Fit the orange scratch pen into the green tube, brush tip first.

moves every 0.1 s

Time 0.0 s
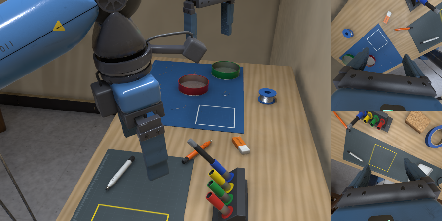C532 R492579349513599506539500408094e411546329 L526571446507600498416505446094e448540436

L500500500500500500486
L499502498502506501500
L497505496505515502472
L495509494508525503500
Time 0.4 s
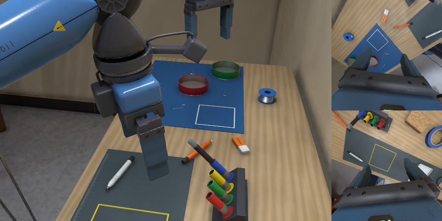C532 R492579349513599506539500408094e411546329 L525573445505600503408506460074e447540435

L494513493511534504470
L493515493513538506500
L491517493513539507485
L490519494512540509500
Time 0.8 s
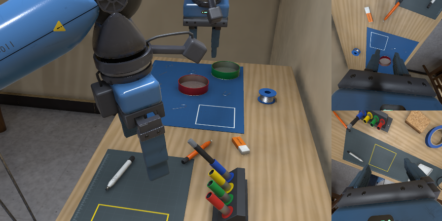C532 R492579349513599506539500408094e411546329 L522581442502598520402498518038e444542430

L491520495512540510500
L490521495513539510500
L490521495513538511500
L490521495512538513500
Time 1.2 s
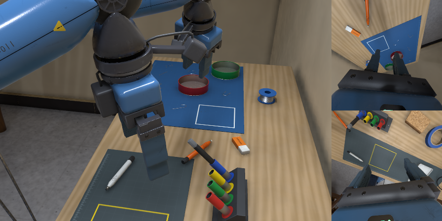C532 R492579349513599506539500408094e411546329 L518590440503593537431475568038e438544426

L490522495512538514500
L491522495513538514500
L491522495513538515500
L491521494513537516500
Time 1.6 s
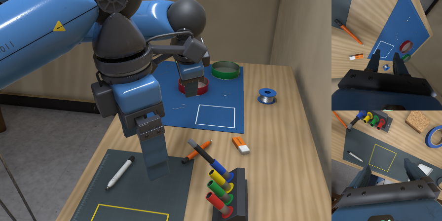C532 R492579349513599506539500408094e411546329 L514600438509585552487449585038e431546424

L492521494514537517500
L493520493514536517500
L493521492514536518500
L495520491515536518500
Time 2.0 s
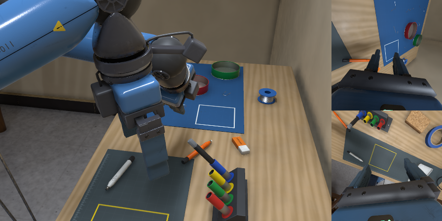C532 R492579349513599506539500408094e411546329 L511609434520576562546437562038e426547423

L495519490516535518500
L496518489517534519500
L498517488517534519500
L499516487518533520500
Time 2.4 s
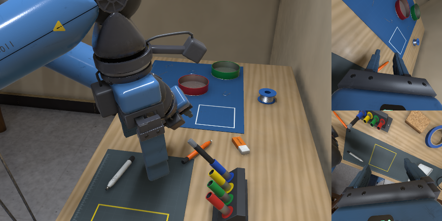C532 R492579349513599506539500408094e411546329 L509617429534566567584447510038e423548421

L499515486519533520500
L501513484519533519500
L503512482520532519500
L504510483518528517500
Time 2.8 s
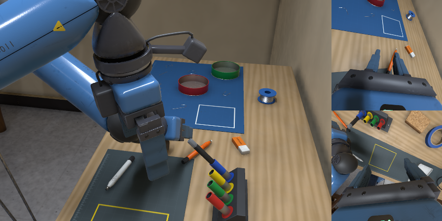C532 R492579349513599506539500408094e411546329 L510623422549557566586479454038e423548419

L504507486515523514500
L502505490511516510500
L501503493507510506500
L501501496504506503500
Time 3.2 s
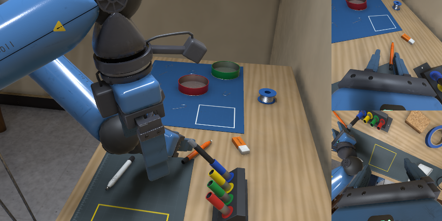C532 R492579349513599506539500408094e411546329 L511625418556554563575499434038e424547417

hold
hold
L502501500500500500500
L508509500
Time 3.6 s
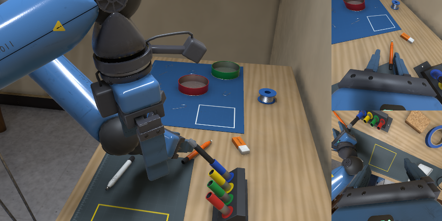C532 R492579349513599506539500408094e411546329 L512626418556554563575500433038e424547417

L515516499
L515516500500500501500
L512513500
L507509500
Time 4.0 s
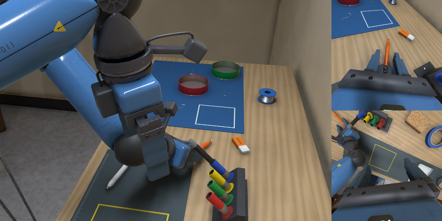C532 R492579349513599506539500408094e411546329 L518633417556554563574501433038e438542409

R499499500 L503505500
L500502501499500500500
L500502501499500500463
hold
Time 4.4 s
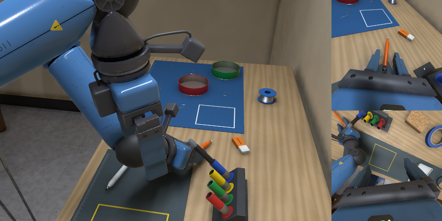C532 R492578349513599506539500408094e410546329 L518633417556554563574500433038e443539407

hold
hold
hold
hold
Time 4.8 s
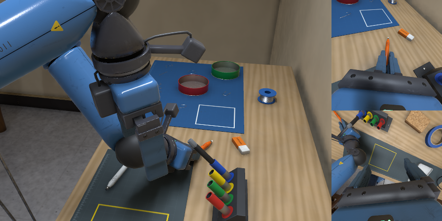C532 R492578348513599506539500408094e410546329 L518633417556554563575500433011e443539407

hold
hold
L497499501498501501500
L493496501497503502500
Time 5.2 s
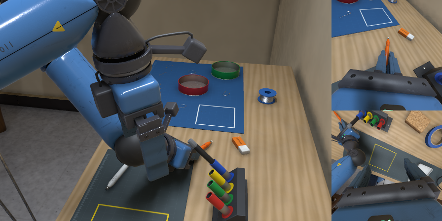C532 R492579349513599506539500408094e410546329 L518633417556556561574500433011e439541409

L490492499495504503500
L488486496493505504500
L487484493491507505500
L486483489489509506500
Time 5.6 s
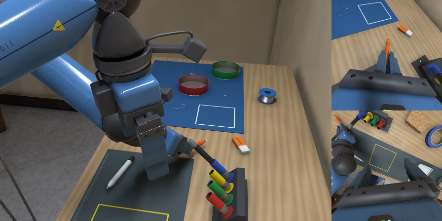C532 R492578349513599506539500408094e411546329 L512627415557567548567496426011e421548420

L487482484488510506500
L488482479488510506500
L490483477488509507500
L491484475488509507500
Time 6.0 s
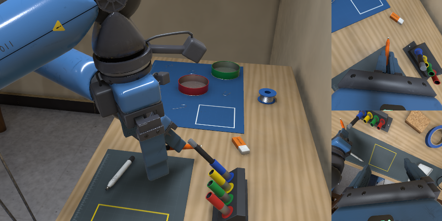C532 R492579349513599506539500408094e411546329 L507619405555580526557488418011e409550427

L491484473488509507500
L493484472488510507500
L494485472487510508500
L496486472487509508500
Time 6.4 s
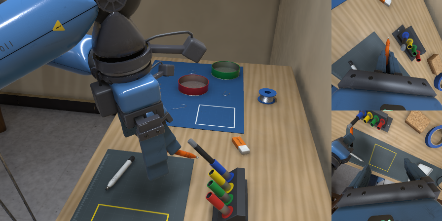C532 R492578349513599506539500408094e411546329 L504612393547588503546478414011e406550429

L498486472488509507500
L499486475488509507500
L501486477487509507500
L503486479487510507500
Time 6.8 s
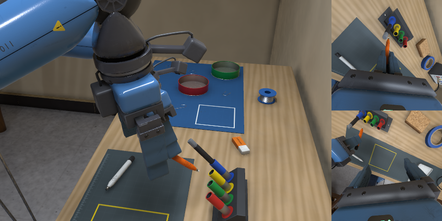C532 R492578349513599506539500408094e411546329 L504606382536591479537466414011e409550428

L504487483488510507500
L504489488489508507500
L505490493491507506500
L504493496494505503500
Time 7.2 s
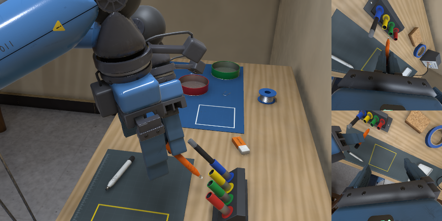C532 R492579349513599506539500408094e411546329 L506601377524589462530456415011e415549426

L502497499497502502500
L501499500499501501500
L500499500
hold
hold
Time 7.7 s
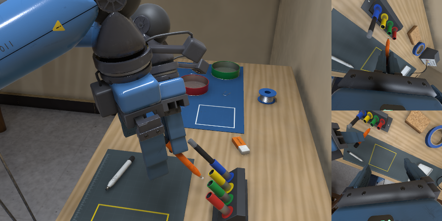C532 R492578349513599506539500408094e411546329 L506601377523589460529455416011e417549425

L503503499500499499500
L506506499501498498500
L508507499501499498500
L508507499
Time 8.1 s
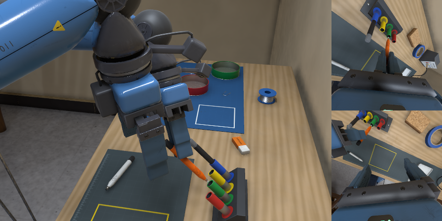C532 R492578349513599506539500408094e411546329 L509603377525589461529455416011e418549425

L508507499
L508507499
L507508498
L507508498
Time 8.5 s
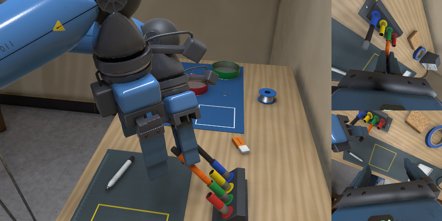C532 R492579349513599506539500408094e411546329 L512607376525589461529455416011e421548424

L508508498
L509508499
L509508499
L509508498
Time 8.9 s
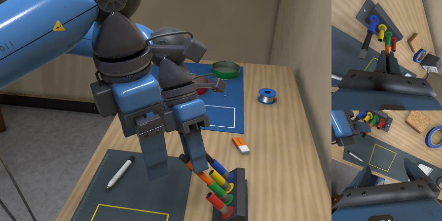C532 R492578349513599506539500408094e411546329 L516611375525589461529455416011e426548423

L507508498
L506506499
hold
L502501500
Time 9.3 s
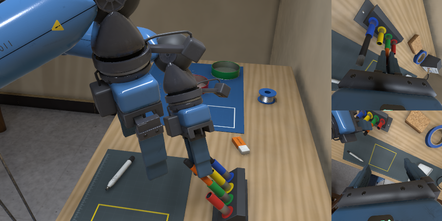C532 R492578349513599506539500408094e410546329 L518613375525589461529455416011e429547422

hold
hold
L502501500500500500513
hold
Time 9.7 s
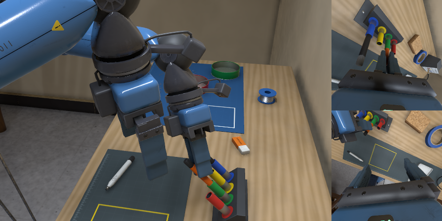C532 R492578349513599506539500408094e410546329 L518612375524589461529455416011e429547422

hold
hold
hold
hold
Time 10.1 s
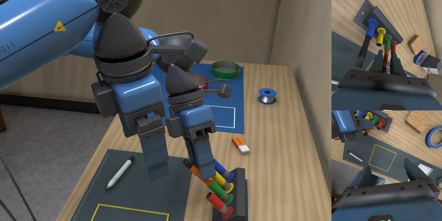C532 R492579349513599506539500408094e411546329 L519613375525589461529455416024e429547422

L498498501
L495488505
L493475511
L490464516
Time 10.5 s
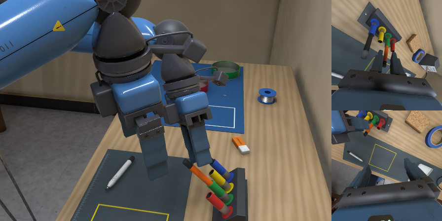C532 R492578349513599506539500408094e411546329 L516605378525589461529455416024e426547423

L488460518500500500536
L490466515
L493476510500500500500
L497488505
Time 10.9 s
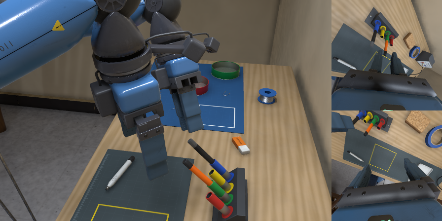C532 R492578349513599506539500408094e411546329 L512592384526588461529454416033e420549425

hold
L500500500
L500499500
hold
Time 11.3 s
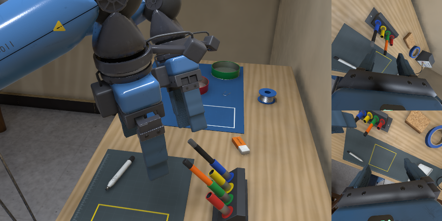C532 R492579349513599506539500408094e411546329 L512592384525589461529455416060e420549426

hold
hold
hold
hold
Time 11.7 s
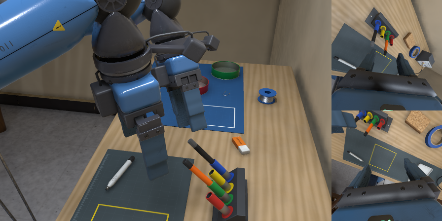C532 R492578349513599506539500408094e411546329 L512592384525589461529455416060e420549426

hold
hold
hold
hold
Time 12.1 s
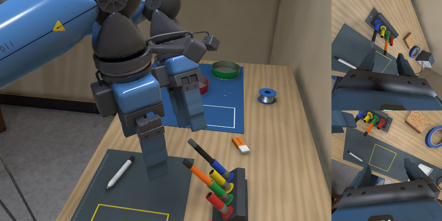C532 R492579349513599506539500408094e411546329 L512592384525589461529455416060e420549426

done
